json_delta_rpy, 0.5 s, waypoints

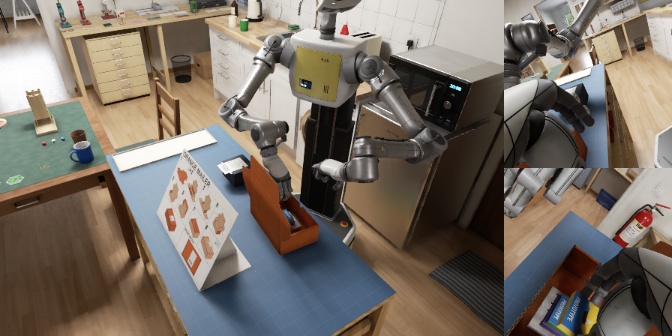R 633 150 131, 0 2 -100, 47 88 2, 45, tips 13 19 134, 25 80 135, 7 80 136, -11 77 131. L 518 279 171, -27 -22 -94, 10 96 -26, 58, tips 13 -14 134, 25 -88 135, 7 -88 135, -11 -44 71. Base. Camera 1521 669 992, -65 -48 -59, -59 81 -1

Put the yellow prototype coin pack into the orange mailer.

{"right": {"position": {"x": 24.1, "y": 30.0, "z": -62.5}, "rotation": {"roll": 0.6, "pitch": -0.6, "yaw": -0.4}, "grip": 0.29, "thumb": {"thumb_x": -2.0, "thumb_y": 18.0, "thumb_z": -3.0}, "index": {"index_x": -0.9, "index_y": -10.0, "index_z": -2.0}, "middle": {"middle_x": 0.0, "middle_y": -7.0, "middle_z": -2.0}, "ring": {"ring_x": 0.0, "ring_y": -1.6, "ring_z": -0.5}}, "left": {"position": {"x": -0.2, "y": -0.3, "z": 0.2}, "thumb": {"thumb_x": -0.3, "thumb_y": -0.6, "thumb_z": -0.1}, "index": {"index_x": 0.0, "index_y": 0.6, "index_z": 0.0}, "middle": {"middle_x": 0.0, "middle_y": -0.1, "middle_z": 0.0}, "ring": {"ring_x": 0.0, "ring_y": 0.0, "ring_z": 0.1}}}
